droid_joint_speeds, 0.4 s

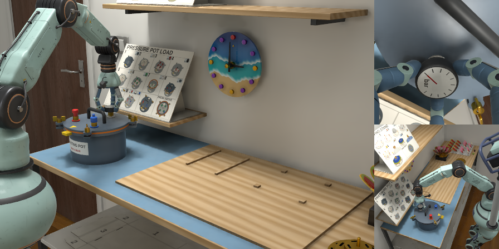R joints -24 41 76 -2 59 -73, 547 241 182, 0 0 -100, -13 99 0, 41, tips 0 -28 145, 25 15 146, -25 15 146. Torso joints 313. Base. Camera -556 -1195 658, 70 65 -29, 68 -74 0

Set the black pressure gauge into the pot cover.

[-0.01, -0.01, 0.02, -0.01, -0.03, 2.20, 0.81, 0.000, 0.000, 0.000, 0.000, 0.000, 0.000, 0.000, 0.000, 0.000, 0.000, 0.000, 0.000, 0.000]
